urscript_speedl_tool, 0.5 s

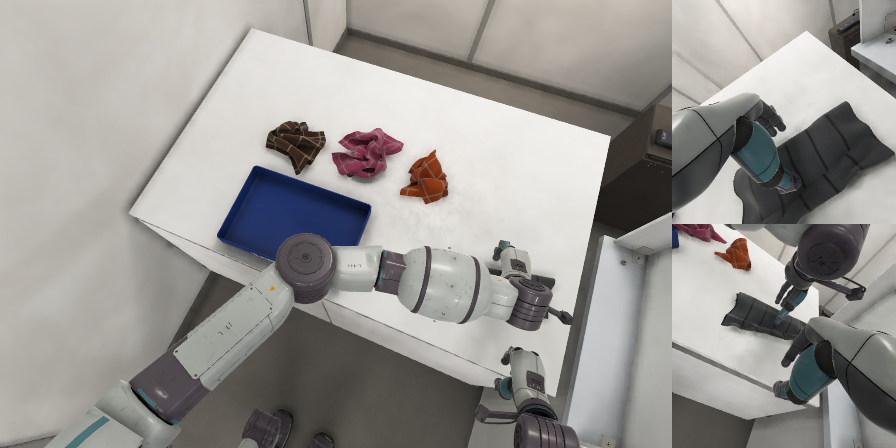R 350 953 -7, 0 100 0, 45 0 90, 16, tips 21 33 153, 23 83 155, 9 54 93. L 395 997 228, -1 100 0, -26 0 -96, 84, tips 21 -6 153, 30 -110 155, 6 -110 154. Base. Camera 1847, -4 93 36, 100 4 0

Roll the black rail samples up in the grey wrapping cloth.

speedl(in_tool([0.000, 0.000, 0.000, 0.00, 0.00, 0.00]), a=5) # right
rq_move(221) # right
set_thumb([0.000, 0.000, 0.000]) # right
set_index([0.000, 0.000, 0.000]) # right
set_middle([0.000, 0.000, 0.000]) # right
speedl(in_tool([0.001, 0.000, 0.035, 0.00, 0.00, 0.00]), a=5) # left
rq_move(76) # left
set_thumb([0.000, 0.000, 0.000]) # left
set_index([0.000, 0.000, 0.000]) # left
set_middle([0.000, 0.000, 0.000]) # left
set_base([0.000, 0.000, 0.000])
